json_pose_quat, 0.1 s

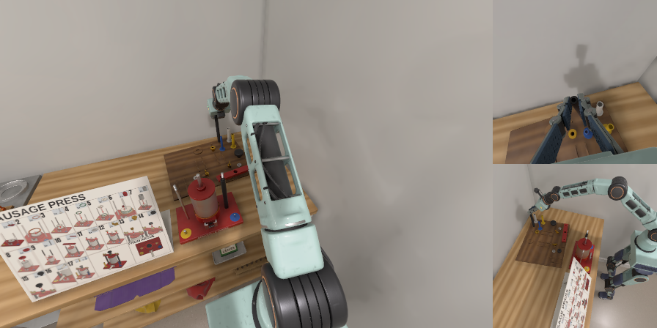R 870 -58 206, 71 -1 -70, -1 -100 0, 17. Base. Camera -3 106 710, 67 -25 -70, -36 -93 0
{"arm": {"position": [0.870, -0.058, 0.206], "rotation": [0.004, 0.923, -0.005, 0.385], "gripper": 0.017}, "base": [0.000, 0.000, 0.000]}

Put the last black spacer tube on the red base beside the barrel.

{"arm": {"position": [0.851, -0.044, 0.246], "rotation": [0.012, 0.924, -0.030, 0.381], "gripper": 0.009}}
